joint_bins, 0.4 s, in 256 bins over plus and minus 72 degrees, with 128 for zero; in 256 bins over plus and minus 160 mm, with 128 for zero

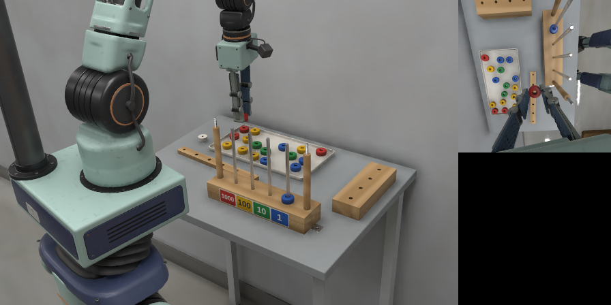R joints -9 23 9 117 -6 40 90, 437 121 202, 1 0 -100, -93 -38 -1, 29. Torso joints 413. Base. Camera -379 -819 781, 55 68 -49, 75 -66 -7

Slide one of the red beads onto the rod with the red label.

131 107 125 146 134 131 136 39 128 128 128 128
